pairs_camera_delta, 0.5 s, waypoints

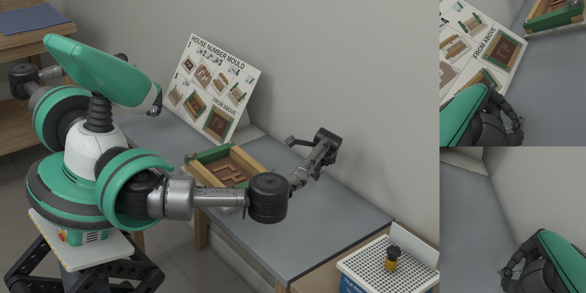R 300 82 1752, 1 82 57, 16 -57 81, 6, tips 15 31 125, 16 59 126, 7 44 65, -10 41 57, -21 40 52. L -244 -124 2057, 3 84 55, -99 -3 11, 7, tips 15 -32 124, 15 -63 125, 7 -44 67, -10 -40 60, -21 -40 54. Base. Camera 1089, 0 -84 -55

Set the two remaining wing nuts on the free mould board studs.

R: position x=-100 y=-17 z=-47 rotation rx=+0.1 ry=-18.2 rz=-11.3 grip=-6 thumb thumb_x=+1 thumb_y=+13 thumb_z=-4 index index_x=+2 index_y=-12 index_z=-4 middle middle_x=+0 middle_y=+0 middle_z=-2 ring ring_x=+0 ring_y=+1 ring_z=-1 little little_x=+0 little_y=+0 little_z=-1 | L: position x=+100 y=+5 z=-80 rotation rx=-0.4 ry=-12.3 rz=-8.4 grip=-7 thumb thumb_x=+0 thumb_y=-4 thumb_z=-1 index index_x=+1 index_y=+5 index_z=-1 middle middle_x=+0 middle_y=+0 middle_z=+0 ring ring_x=+0 ring_y=-1 ring_z=-1 little little_x=+0 little_y=+0 little_z=+0 | base forward=+0 left=+0 turn_left=+0.0
